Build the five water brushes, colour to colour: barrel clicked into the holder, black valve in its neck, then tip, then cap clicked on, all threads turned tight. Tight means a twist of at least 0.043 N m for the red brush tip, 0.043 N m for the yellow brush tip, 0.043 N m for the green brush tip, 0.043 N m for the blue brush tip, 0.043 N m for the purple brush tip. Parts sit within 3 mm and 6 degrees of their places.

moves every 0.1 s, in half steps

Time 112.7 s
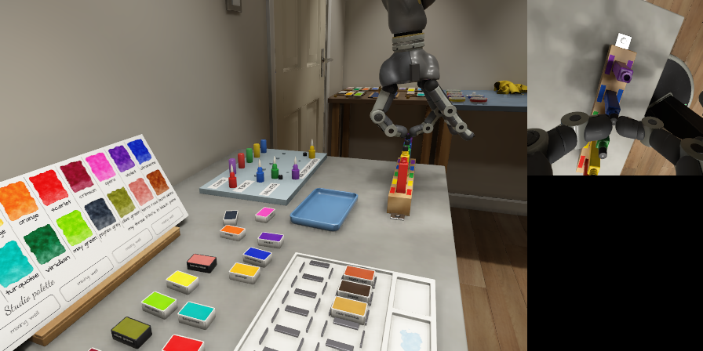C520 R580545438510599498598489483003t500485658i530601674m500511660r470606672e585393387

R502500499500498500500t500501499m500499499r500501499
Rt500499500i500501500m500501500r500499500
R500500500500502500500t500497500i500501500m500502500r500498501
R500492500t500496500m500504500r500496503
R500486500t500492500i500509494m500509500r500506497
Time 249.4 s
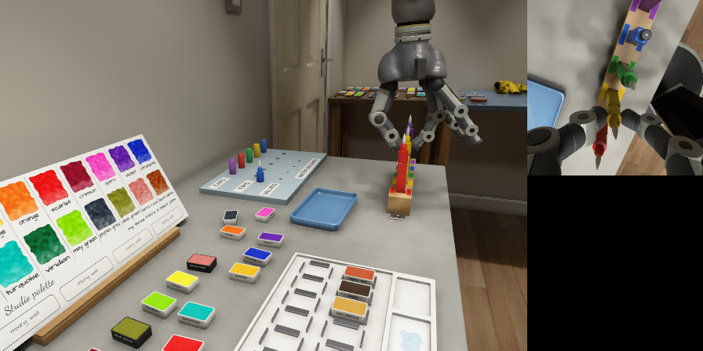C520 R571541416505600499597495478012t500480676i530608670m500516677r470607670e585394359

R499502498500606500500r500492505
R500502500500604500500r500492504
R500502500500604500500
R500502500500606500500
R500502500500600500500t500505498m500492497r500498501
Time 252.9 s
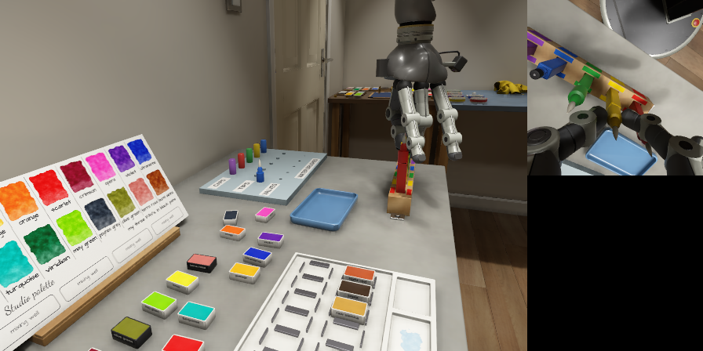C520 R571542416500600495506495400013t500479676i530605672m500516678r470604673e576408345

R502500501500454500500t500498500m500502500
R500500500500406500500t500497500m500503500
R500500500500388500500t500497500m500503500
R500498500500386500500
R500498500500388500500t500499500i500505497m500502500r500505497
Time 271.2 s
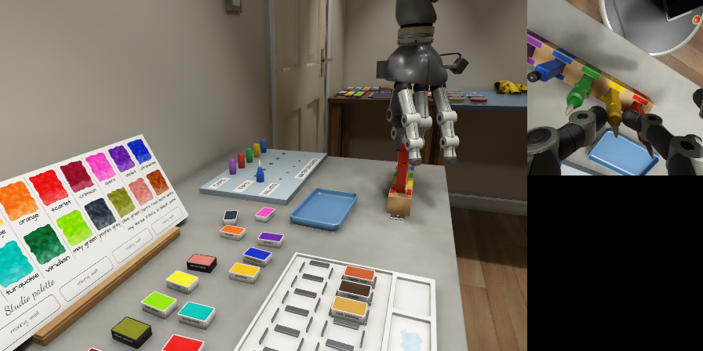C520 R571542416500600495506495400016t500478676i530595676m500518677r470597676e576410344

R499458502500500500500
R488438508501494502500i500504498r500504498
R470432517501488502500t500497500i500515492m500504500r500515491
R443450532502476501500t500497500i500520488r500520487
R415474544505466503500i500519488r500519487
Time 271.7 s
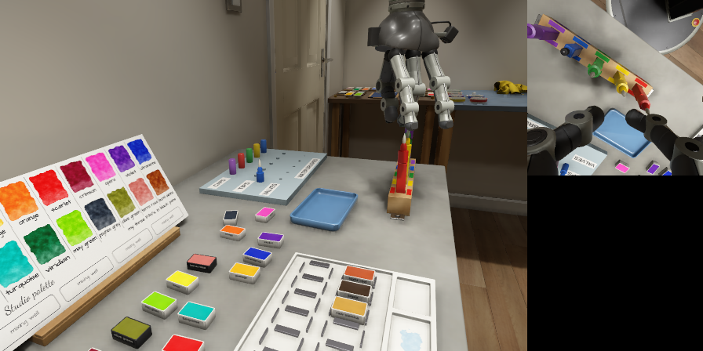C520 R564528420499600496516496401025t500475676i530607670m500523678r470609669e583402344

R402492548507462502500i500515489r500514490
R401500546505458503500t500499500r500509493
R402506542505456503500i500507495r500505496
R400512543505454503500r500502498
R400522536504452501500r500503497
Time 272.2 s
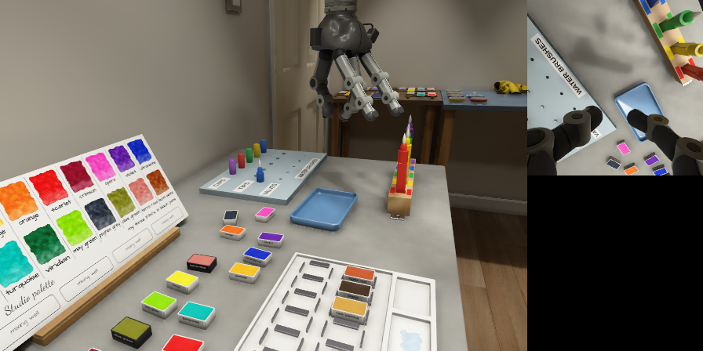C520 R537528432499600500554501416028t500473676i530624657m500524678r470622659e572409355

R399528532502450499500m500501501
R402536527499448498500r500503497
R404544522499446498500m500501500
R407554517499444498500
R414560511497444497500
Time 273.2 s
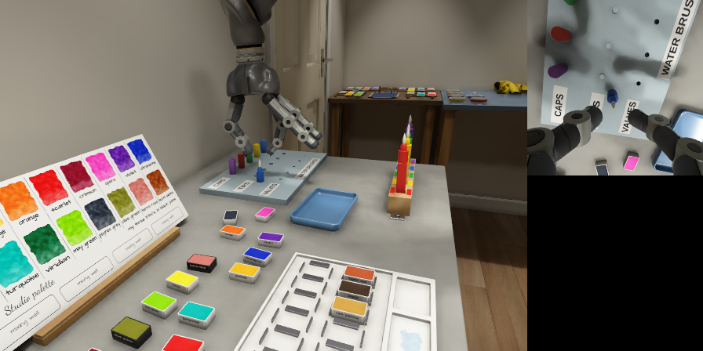C520 R499548440505600499597495477029t500473676i530624657m500525678r470622659e555433377

hold
R500504500
R500518500
R502538499
R500552500
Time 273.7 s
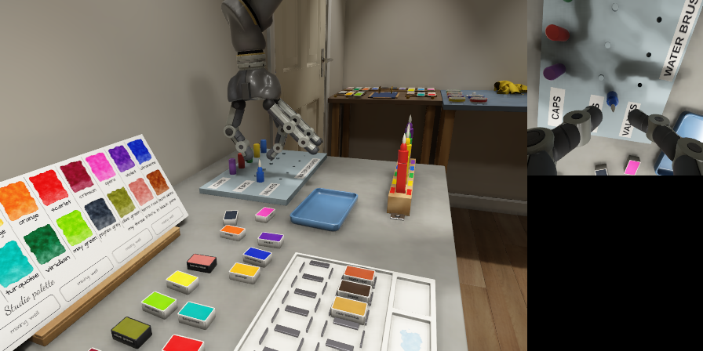C520 R500552440505600499597495476029t500473676i530624657m500525678r470622659e554435377

R500556500t500503500m500496500r500503497
R500544500t500503499i500499501m500497499r500502498
R502528499t500503500i500500499m500498500r500503497
R502512499t500502499i500499500m500498499r500503497
Rt500505499i500497502m500494499r500501499
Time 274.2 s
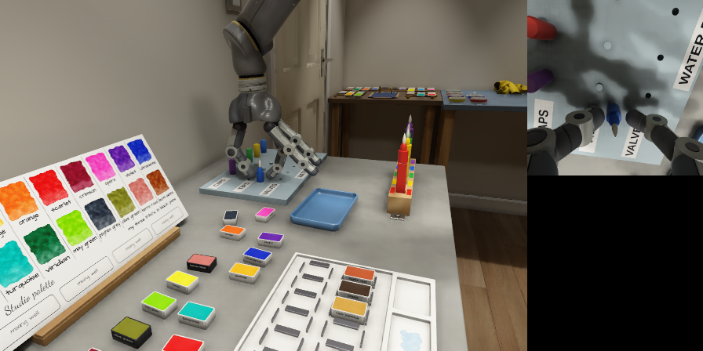C520 R500562440505600499597495476023t500476676i530623658m500522677r470621660e552441379

Rt500501500i500501499m500499500r500503497
Rt500503499i500499501m500496499r500502498
Rt500498501i500502498m500502501r500505496
R500500500t500502501i500502499m500499501
Rt500503501m500498501
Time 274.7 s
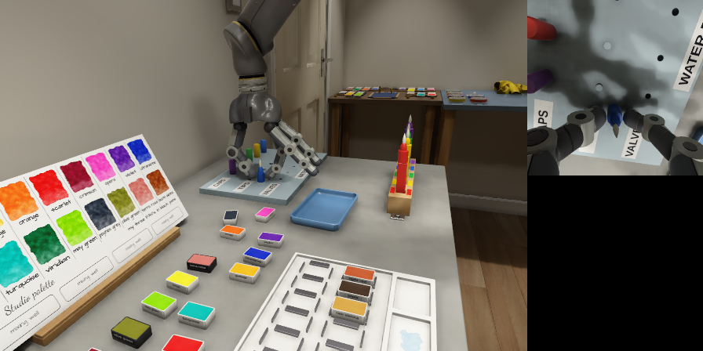C520 R500562440505600499597495476019t500477676i530624657m500520677r470623659e552441378

R500500500500498500500m500497501
R500500500500500500500t500505500m500496500
R502498501t500502499m500498499
R510484505502498499500t500504498i500498502m500493497r500497502
R520468513504492501500t500506497i500493506m500489495r500493506
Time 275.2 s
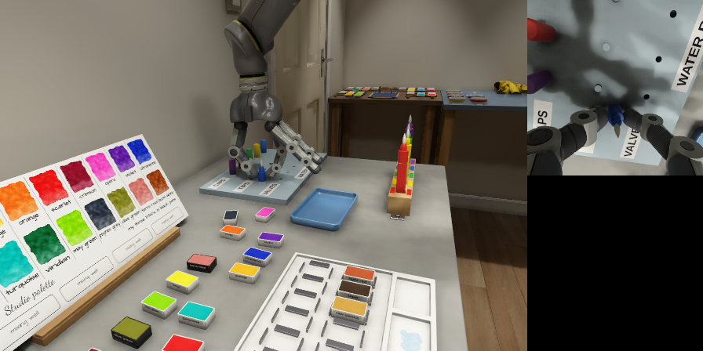C520 R500561441505600499597495477014t500480676i530624657m500518678r470624658e552440378

R538450522504482501500t500507497i500491508m500489495r500493506
R557440531506474500500i500491507m500489496r500492506
R570436533506472500500i500492506r500492506
R578436529506470498500i500493505r500492506
R580442522504470499500i500497502r500492505
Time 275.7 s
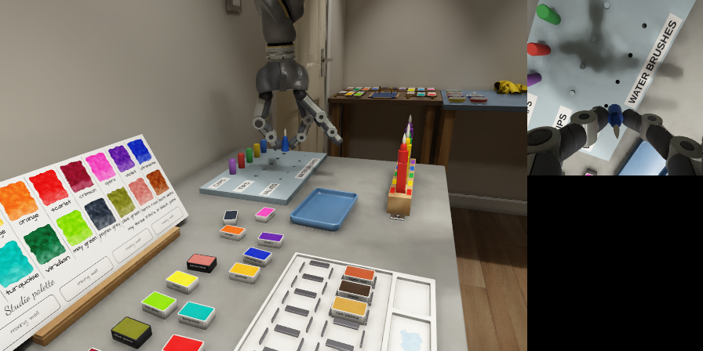C520 R516546448503600506600497500013t500481675i530609670m500517677r470613667e561421377

R582446517503472497500r500492505
R588450513503472497500i500501499r500492505
R590456507503472497500r500492505
R594462499501472496500
R596466494498472494500
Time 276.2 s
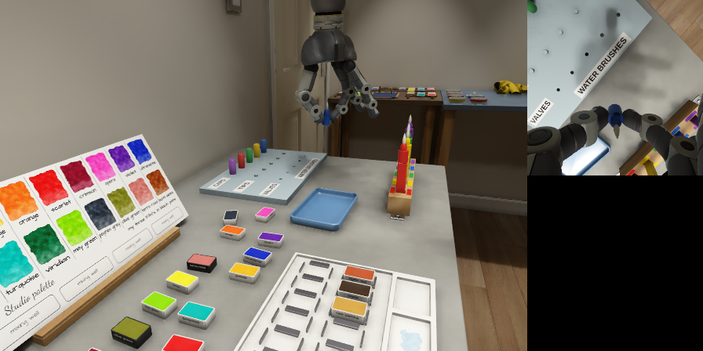C520 R541533451502600509596495528013t500481675i530603673m500517677r470601674e576401378

R597474488498472494500
R597482481497472497500
R596488473494472495500
R595494469494472495500
R590506465494474495500
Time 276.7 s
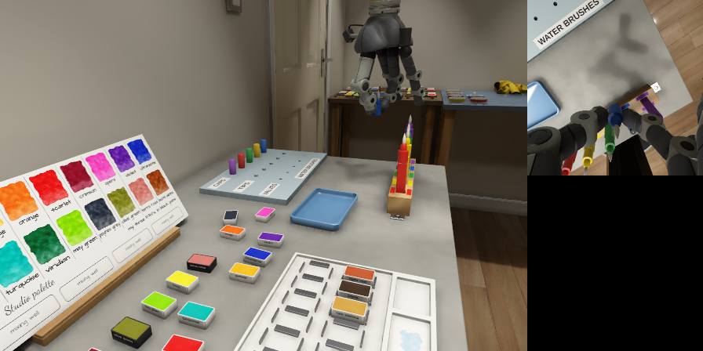C520 R567528445503600507584494553013t500481675i530603673m500517677r470600675e595386381

R582516461494476495500
R556526471495484497500
R529530485498492499500
R511520495
R504506499
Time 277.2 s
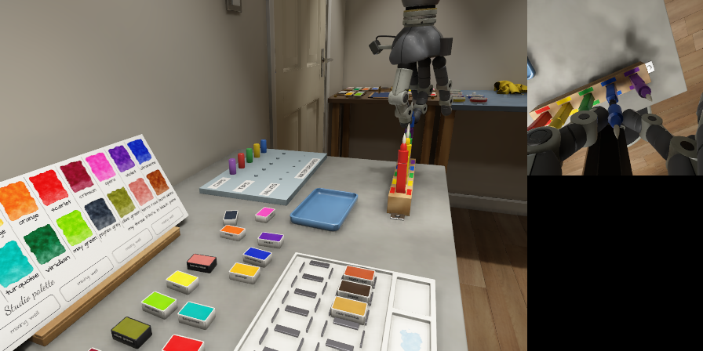C520 R581534438503600504576495564013t500481675i530603673m500517677r470600675e600383384

R502500499
hold
hold
hold
R498512499498500499500
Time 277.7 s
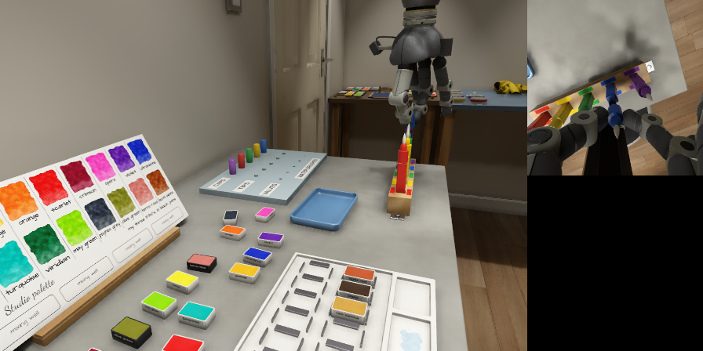C520 R581534438504600504576495564013t500481675i530603673m500517677r470600675e600383384

R496522499
R496524501498500499500
R500520500
R502520499
R500518500
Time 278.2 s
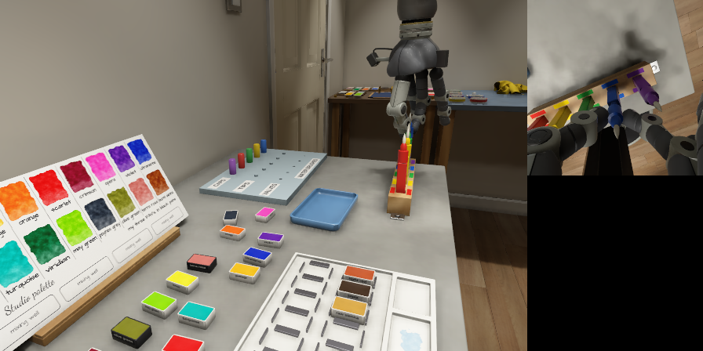C520 R580540438505600502576495564013t500481675i530603674m500517677r470599675e594387388

hold
R500502500
hold
hold
R500500500500510500500
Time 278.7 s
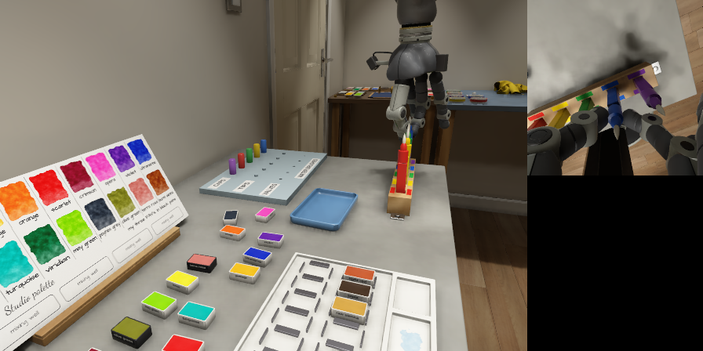C520 R580541438505600502576495564013t500481675i530603674m500517677r470599675e593387389

R500500500500524500500
R498502501500558500500e473514479
R498502501500590500500
R498502501500604500500
R501502502500606500500
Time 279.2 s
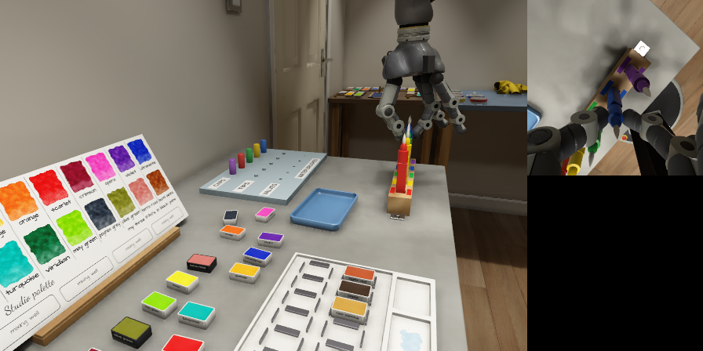C520 R580541438505600499600495507013t500481675i530603674m500517677r470599675e587391383

R501502502500606500500
R501502502500606500500
R501502502500606500500
R501502502500606500500
R502502501500606500500
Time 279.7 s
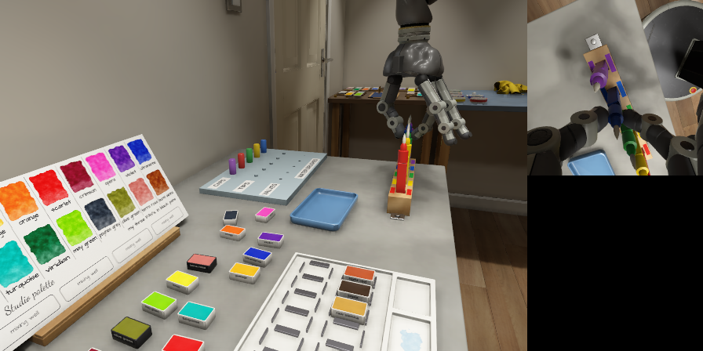C520 R580541439502600495558495419013t500481675i530603674m500517677r470599675e577399375

R502502501500598500500t500505498i500504498m500492497
R502502501500562500500t500502499i500501499m500497499
R502502499500514500500t500499500i500499500m500501500
R502502499499456498500t500498500i500499501m500502500
R502500499499408498500t500497500m500503500
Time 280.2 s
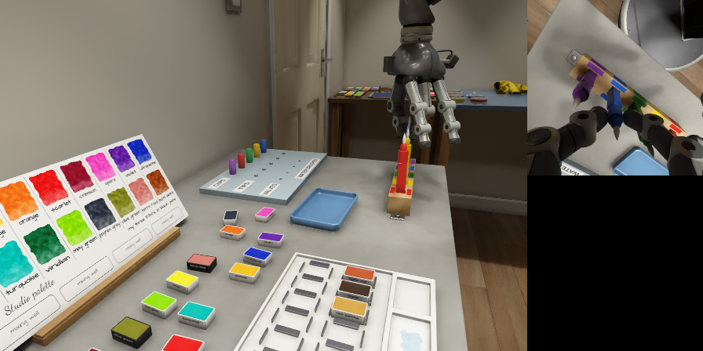C520 R580542439501600495528495404016t500480675i530603673m500519677r470599675e574403372

R501498498500390500500m500502500
R501496498500388500500t500498500i500502499r500503498
R501498498500390500500t500498500i500508495r500509494
R500500500500390500500
R501498502500390500500i500506496r500508495
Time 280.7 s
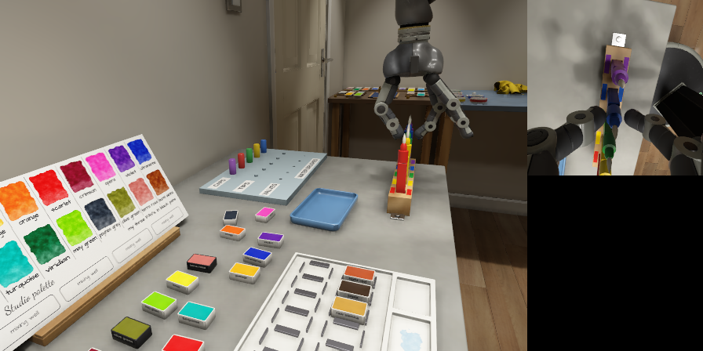C520 R580541438505600498598495479021t500477675i530609670m500521677r470606671e584393381

R500498500500390500500i500508494m500501500r500511493
R500500500500390500500t500499500r500512492
R500500500500400500500t500503501i500513489m500497501r500514489
R500498500500440500500t500504501
Rt500504500m500496500
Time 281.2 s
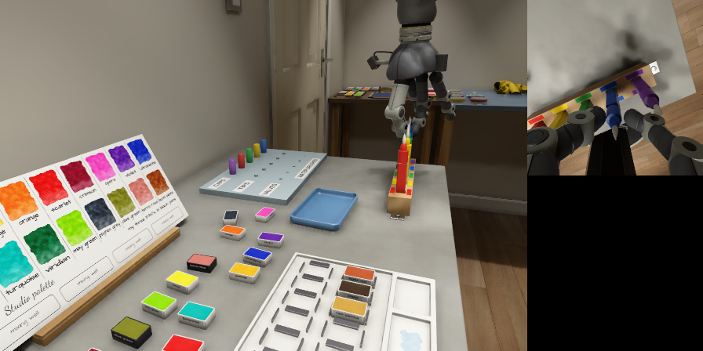C520 R580541439505600503577495564018t500478676i530618663m500520678r470622659e593387388

R500500500500502500500t500501500m500494500
R500502500500508500500t500499500m500494500
R502500499500514500500t500502499m500498499
R500500500500526500500t500506498i500502498m500495497r500497503
R500502500500558500500t500510497i500498501m500491496r500493506
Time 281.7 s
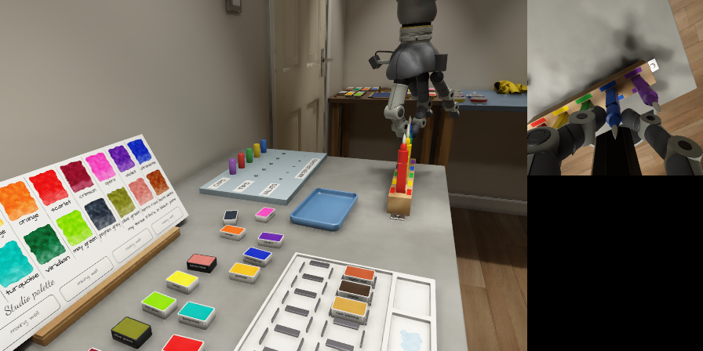C520 R580541439505600503583495555015t500479676i530620661m500517678r470624657e592388387

R500502500500588500500i500494505m500489496r500493506
R500502500500602500500i500493505m500489496r500492506
R502502499500604500500i500495504r500492506
R502502499500604500500i500496503r500492506
R500502500500604500500i500494504r500492505
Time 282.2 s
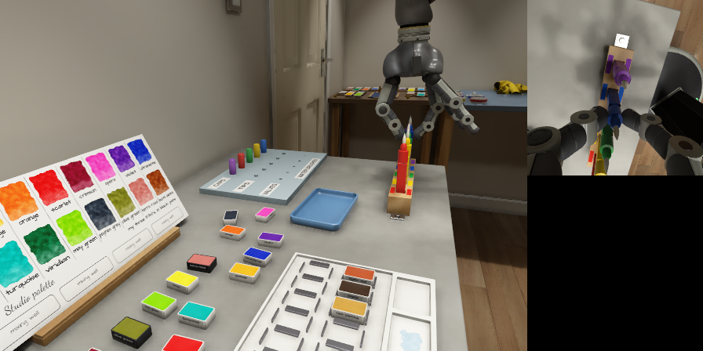C520 R581541438505600498594495465013t500481676i530611668m500517678r470613667e583394380

R500500500500604500500i500497502r500492505
R500500500500604500500r500492505
R499502498500602500500i500499501r500492505
R499502498500596500500t500506498m500491497r500495503
R500502500500560500500t500502499i500499500m500497499r500501499
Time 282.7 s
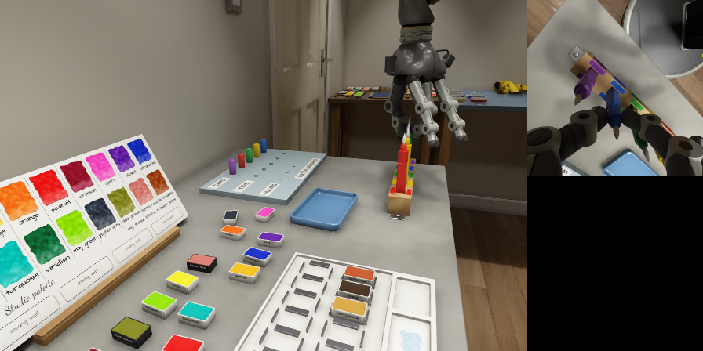C520 R580541438501600495522495403013t500481676i530607671m500517678r470601674e573403371

R500500500500514500500t500499500m500501500r500505497
R500500500500454500500t500498500i500501499m500502500
R502500499500406500500t500496500m500503500
R502498501500390500500t500496500m500503500
R500498500500388500500m500503500
